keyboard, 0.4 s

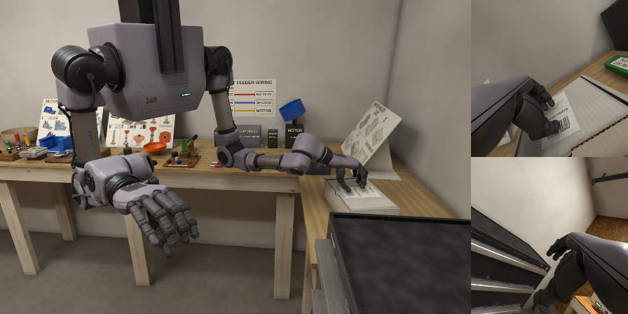R -103 296 405, 51 70 -51, 52 -72 -46, 73, tips 15 3 125, 24 90 126, 5 90 125, -15 91 121, -36 87 110. L 388 442 885, 37 93 1, -93 37 -3, 28, tips 15 -27 124, 23 -70 126, 5 -70 125, -13 -70 122, -33 -71 109. Base. Camera 535, -1 35 94, 100 2 0

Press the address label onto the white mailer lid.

R> x1 L> a4 r24 w2 l1 z10 thumb 0 3 0 index 0 -4 0 middle 0 -3 -1 ring 0 -4 0 little -1 -4 0
